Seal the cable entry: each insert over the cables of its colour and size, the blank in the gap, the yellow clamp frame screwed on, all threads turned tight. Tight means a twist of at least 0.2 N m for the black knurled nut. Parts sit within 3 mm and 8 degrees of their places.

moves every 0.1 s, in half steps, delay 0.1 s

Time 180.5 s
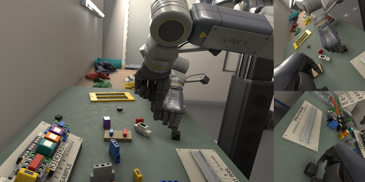C516 R537578398500600500480500402016t515525625i516569626m506543574r490540566l479539559e521523500 L515547363500600500506500400022t515479624i515428626m506457574r490460566l479461560e588503335

Rt500506500i500494500
R502494501t500502499i500497499
R502472501t500510497i501489497m500500499r500500499l500501499
R501446506t501517495i502482494m500500497r500500497l501500497e484472498
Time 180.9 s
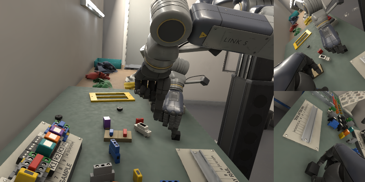C516 R538578398500600500480500402013t515527625i515566626m506543574r490540566l479539560e520522500 L515547363500600500506500400022t515479624i515428626m506457574r490460566l479461560e588503335

R500426520t502522493i503479493e477464510
R500420540500498500500m500500497r500500497l501501497
R498440569500494500500t502522493i504479493m500500497r500500497l501500497
R497466590500492500500m500500497
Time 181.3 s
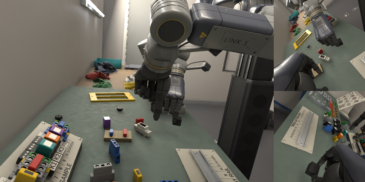C516 R537564402500600500481500402011t515528624i515565625m506544571r490540563l479539557e517517503 L515547363500600500506500400022t515479624i515428626m506457574r490460566l479461560e588503335

R499484602500490500500m500500497r500500497l500500498e497494598
R499492604501490498500e503490602
R498494603503490500500m500500497r500501497l500500498e512488604
R499494602503490500500e521486608
